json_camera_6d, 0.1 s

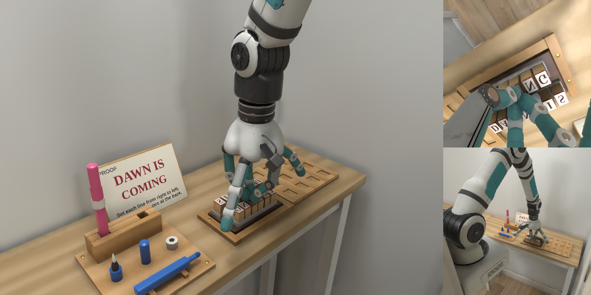R 54 84 636, -1 89 45, -74 -31 59, 2, tips 0 -7 146, 112 -36 129, 4 8 147, -8 6 148, -109 -36 131. Base. Camera 420, 1 -89 -45
{"arm": {"position": [0.054, 0.084, 0.636], "rotation": [-0.668, 0.330, -0.667, -0.744, -0.309, 0.592], "gripper": 0.002, "thumb": [0.000, -0.007, 0.146], "index": [0.112, -0.036, 0.129], "middle": [0.004, 0.008, 0.147], "ring": [-0.008, 0.006, 0.148], "little": [-0.109, -0.036, 0.131]}, "base": [0.000, 0.000, 0.000]}

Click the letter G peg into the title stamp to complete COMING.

{"arm": {"position": [0.055, 0.080, 0.634], "rotation": [-0.668, 0.331, -0.666, -0.744, -0.309, 0.593], "gripper": 0.000, "thumb": [0.000, -0.008, 0.147], "index": [0.112, -0.036, 0.129], "middle": [0.005, 0.007, 0.147], "ring": [-0.005, 0.007, 0.147], "little": [-0.111, -0.036, 0.129]}, "base": [0.000, 0.000, 0.000]}
